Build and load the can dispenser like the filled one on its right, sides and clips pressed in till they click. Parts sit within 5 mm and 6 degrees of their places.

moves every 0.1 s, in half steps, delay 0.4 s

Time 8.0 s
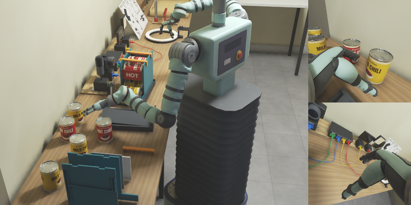C532 R519723809500600500428500570081t513490603i518589604m503590605e609667805 L416767664433561543557505582081t513510603i518411604m503410605e513746614

hold
hold
L492504504
L484512508502500501500
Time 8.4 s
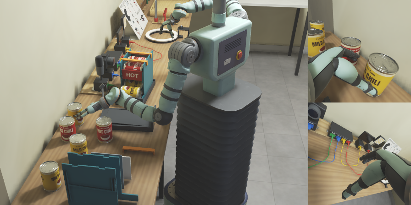C532 R519723809500600500428500570081t513490603i518589604m503590605e609667805 L407769662428558539548500588081t513510603i518411604m503410605e510748622

L477518515
L469522520
L468522517
L475518514e483500534
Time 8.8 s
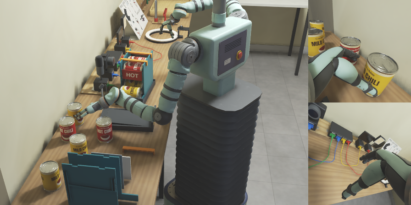C532 R519723809500600500428500570081t513490603i518589604m503590605e609667805 L406769663428558539548500588081t513510603i518411604m503410605e509748623

L482512512500502500500e491502530
L490508507e490498517
L496502502e493498507
hold
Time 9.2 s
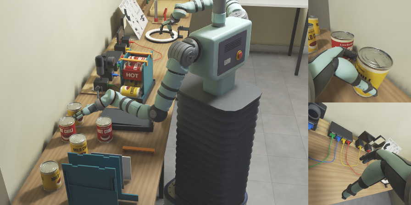C532 R519723809500600500428500570081t513490603i518589604m503590605e609667805 L400774666428557539548500588081t513510603i518411604m503410605e504747628

hold
Lt500495501i500505501m500506500
Lt500489501i500511501m500511500
Li500512501m500512500
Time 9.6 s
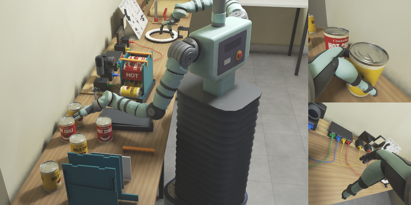C532 R519723809500600500428500570081t513490603i518589604m503590605e609667805 L397777668428557540549500587081t513510603i518411604m503410605e502747632

Lt500490500i500512500m500512500
Lt500491501i500504501m500502500
Lt501471500i499516501m500507500
Lt502453494i499528499m500514499
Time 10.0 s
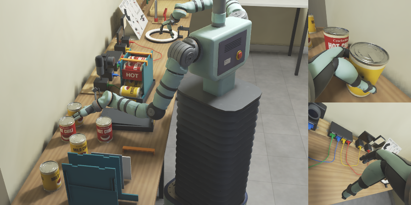C532 R519723809500600500428500570081t513490603i518589604m503590605e609667805 L397777668428557540549500587074t513504604i518418605m503418605e502747632

L501496498t503448490i499533497m500517498
L501486498t504448489i499535496m500519498
L501470498t504449488
L501460498
L504460501
L504470501
